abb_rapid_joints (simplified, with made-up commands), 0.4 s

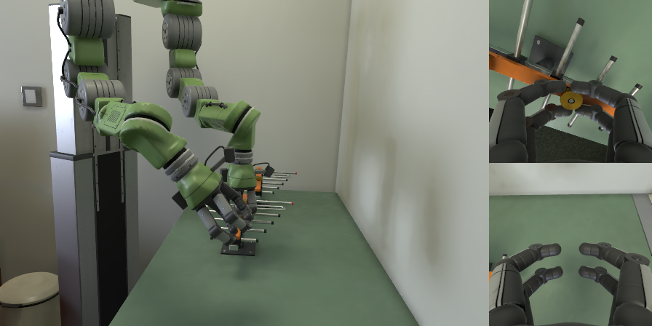R joints 30 -17 80 29 61 -79 50, 608 -335 176, 63 29 -72, 42 -91 0, 22, tips 19 -19 131, 18 19 131, -18 19 131, -18 -19 131. L joints -38 10 51 32 37 -113 -148, 478 -108 101, -1 1 -100, 73 -68 -1, 4, tips 19 7 128, 18 -13 130, -18 -4 128, -18 14 130. Torso joints 807. Base. Camera 907 -942 444, -44 88 -20, 89 45 4
T_ROB_R: MoveAbsJ [30.0,-17.4,79.8,28.9,60.9,-79.5,50.2], v10, fine, tool0;
T_ROB_R: g_MoveTo 22.2;
T_ROB_R: Set_thumb [18.5,-19.1,130.7];
T_ROB_R: Set_index [18.4,19.1,130.9];
T_ROB_R: Set_middle [-18.4,19.1,130.7];
T_ROB_R: Set_ring [-18.4,-19.1,130.8];
T_ROB_L: MoveAbsJ [-37.6,10.0,50.9,31.6,37.2,-113.4,-147.9], v10, fine, tool0;
T_ROB_L: g_MoveTo 4.2;
T_ROB_L: Set_thumb [19.0,6.8,128.1];
T_ROB_L: Set_index [18.4,-13.4,130.1];
T_ROB_L: Set_middle [-18.4,-4.4,127.6];
T_ROB_L: Set_ring [-18.4,14.1,130.0];
Set_torso [806.7];
Set_base [0.0,0.0,0.0];

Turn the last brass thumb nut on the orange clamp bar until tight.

T_ROB_R: MoveAbsJ [29.9,-17.1,79.7,28.7,60.9,-79.4,50.2], v10, fine, tool0;
T_ROB_R: g_MoveTo 22.5;
T_ROB_R: Set_thumb [18.5,-19.6,130.6];
T_ROB_R: Set_index [18.4,19.0,131.0];
T_ROB_R: Set_middle [-18.4,19.4,130.5];
T_ROB_R: Set_ring [-18.4,-19.0,130.9];
T_ROB_L: MoveAbsJ [-37.5,9.8,51.1,32.0,37.4,-113.5,-149.0], v10, fine, tool0;
T_ROB_L: g_MoveTo 23.9;
T_ROB_L: Set_thumb [18.5,20.0,131.1];
T_ROB_L: Set_index [18.4,-19.2,130.5];
T_ROB_L: Set_middle [-18.4,-19.9,131.2];
T_ROB_L: Set_ring [-18.4,19.5,130.5];
Set_base [-0.1,-0.2,0.0];
